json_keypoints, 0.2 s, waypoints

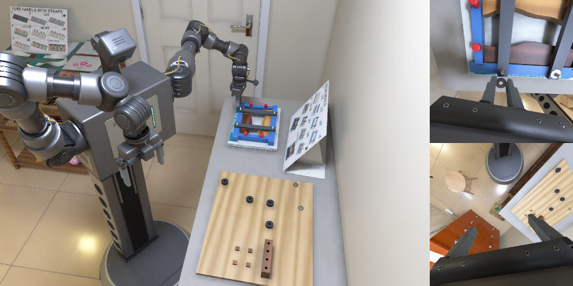R 364 -130 494, 0 0 -100, 0 100 0, 110. L -7 712 103, 0 0 -100, 41 -91 0, 21. Base. Camera 1041 -512 1282, -52 52 -67, 71 70 -1
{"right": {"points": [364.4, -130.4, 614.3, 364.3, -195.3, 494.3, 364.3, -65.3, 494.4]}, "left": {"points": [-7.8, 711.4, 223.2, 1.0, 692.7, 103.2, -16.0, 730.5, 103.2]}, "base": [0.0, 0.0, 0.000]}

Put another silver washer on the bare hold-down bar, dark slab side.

{"right": {"points": [364.2, -130.3, 614.5, 364.2, -195.2, 494.4, 364.1, -65.2, 494.5]}, "left": {"points": [-5.6, 712.5, 222.1, 1.2, 698.3, 102.1, -11.8, 727.0, 102.1]}}
